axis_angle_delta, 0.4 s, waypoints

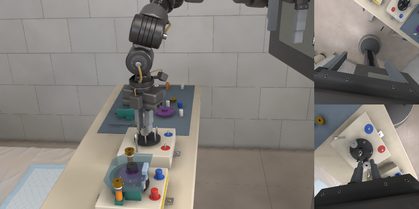R 573 -27 108, 0 0 -100, -76 65 0, 22. L 256 142 403, 0 0 -100, 0 -100 0, 110. Base. Camera 684 932 623, -14 -90 -42, -98 18 -4

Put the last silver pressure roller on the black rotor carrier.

right position: 0.0 0.1 -0.6; gripper: 0.0
left position: 0.0 0.0 0.0
base: 0.0 0.0 0.0
